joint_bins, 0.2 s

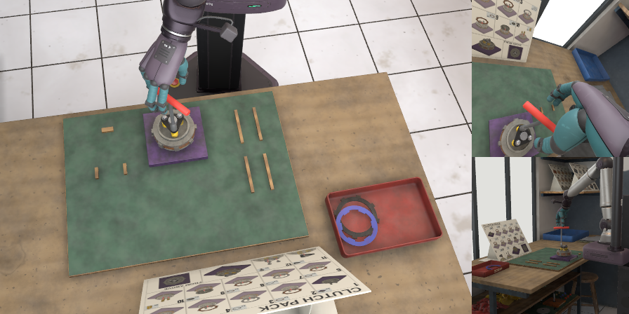R joints 10 7 -1 114 -28 27 42, 501 -105 1080, -1 0 -100, 86 -52 -1, 68, tips 15 5 125, 24 88 125, 6 88 125, -10 40 66, -21 39 59. Torso joints 706. Base. Camera 1056 -9 1949, -42 4 -90, 0 100 4

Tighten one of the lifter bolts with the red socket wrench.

186 129 175 128 194 122 23 182 128 128 128 128 128 128 128 128 128 128 128 128 128 128 128 128 128 128 128
